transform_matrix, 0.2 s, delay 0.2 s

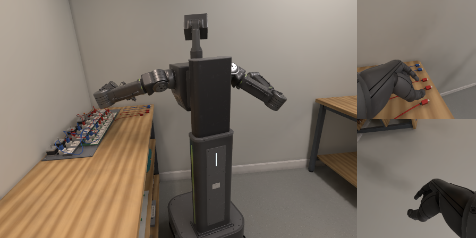R 345 -496 138, 51 -52 -68, 78 61 12, 17, tips 13 19 104, 13 60 105, 5 36 62, -8 34 55, -18 33 50. L 515 300 131, -16 -67 -72, -97 22 0, 14, tips 13 -21 104, 13 -58 105, 5 -37 62, -8 -34 56, -18 -33 50. Base. Camera -1012 463 526, 89 -29 -36, -33 -94 -6
right matrix: -0.352 0.782 0.514 0.345 0.593 0.611 -0.524 -0.496 -0.724 0.120 -0.679 0.138; gripper: 0.017; thumb: 0.013 0.019 0.104; index: 0.013 0.060 0.105; middle: 0.005 0.036 0.062; ring: -0.008 0.034 0.055; little: -0.018 0.033 0.050
left matrix: -0.160 -0.975 -0.156 0.515 -0.704 0.224 -0.674 0.300 0.692 0.002 -0.722 0.131; gripper: 0.014; thumb: 0.013 -0.021 0.104; index: 0.013 -0.058 0.105; middle: 0.005 -0.037 0.062; ring: -0.008 -0.034 0.056; little: -0.018 -0.033 0.050
base: 0.000 0.000 0.000

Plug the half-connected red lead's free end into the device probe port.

right matrix: -0.353 0.782 0.513 0.345 0.593 0.611 -0.524 -0.496 -0.723 0.120 -0.680 0.138; gripper: 0.016; little: -0.017 0.033 0.049
left matrix: -0.155 -0.976 -0.150 0.516 -0.705 0.216 -0.675 0.303 0.692 0.002 -0.722 0.074; ring: -0.008 -0.034 0.055; little: -0.017 -0.033 0.050
